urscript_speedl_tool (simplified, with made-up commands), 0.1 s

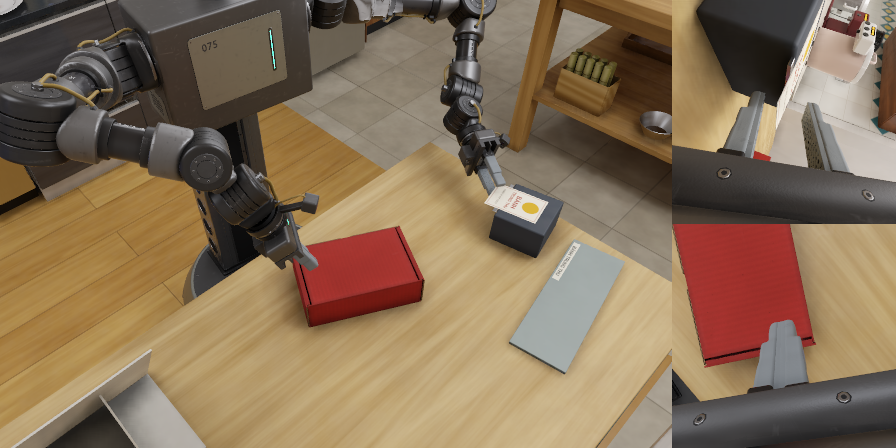R -72 782 647, 47 88 6, 24 -6 -97, 0. L 326 858 915, 24 24 -94, 11 -97 -22, 35. Base. Camera 938, -2 73 69, 100 3 0

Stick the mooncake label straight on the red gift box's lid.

right: speedl(in_tool([-0.028, -0.024, -0.016, -0.04, -0.01, 0.08]), a=5)
right: rq_move(252)
left: speedl(in_tool([0.000, 0.008, -0.001, 0.00, 0.00, 0.00]), a=5)
left: rq_move(255)
set_base([0.000, 0.000, 0.00])
